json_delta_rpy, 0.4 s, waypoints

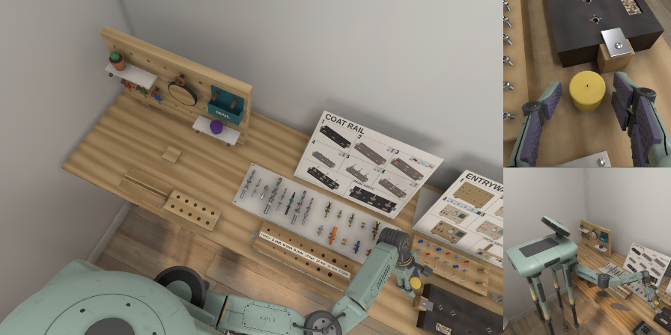R 587 -661 36, -18 -68 -71, -97 25 1, 63. Base. Camera 278 -110 1100, 39 11 -92, 43 -90 7

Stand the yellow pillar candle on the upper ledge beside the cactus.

{"arm": {"position": {"x": -0.6, "y": -2.9, "z": -3.3}, "rotation": {"roll": 0.0, "pitch": -0.3, "yaw": 0.1}}}
